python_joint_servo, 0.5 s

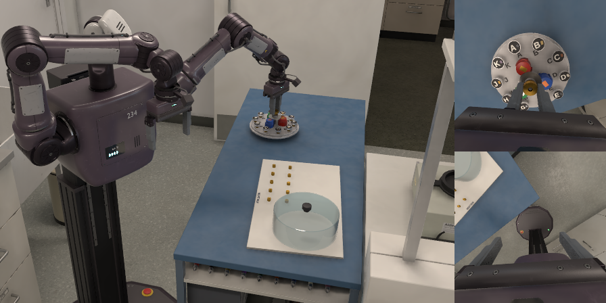R joints 166 10 -110 107 -52 69 -161, 305 38 1217, 0 0 -100, 0 -100 0, 110. L joints -19 130 -94 78 33 48 -63, 81 759 971, -1 0 -100, 7 -100 0, 25. Torso joints 706. Base. Camera 1333 -786 1952, -60 61 -51, 71 71 1
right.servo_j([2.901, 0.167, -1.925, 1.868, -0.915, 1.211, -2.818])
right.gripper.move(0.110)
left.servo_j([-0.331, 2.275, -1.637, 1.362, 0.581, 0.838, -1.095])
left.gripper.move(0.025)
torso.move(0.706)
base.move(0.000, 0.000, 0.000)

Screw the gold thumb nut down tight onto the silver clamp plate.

right.servo_j([2.901, 0.170, -1.926, 1.871, -0.915, 1.210, -2.819])
left.servo_j([-0.563, 2.233, -1.687, 1.297, 0.938, 0.721, -1.939])
left.gripper.move(0.000)
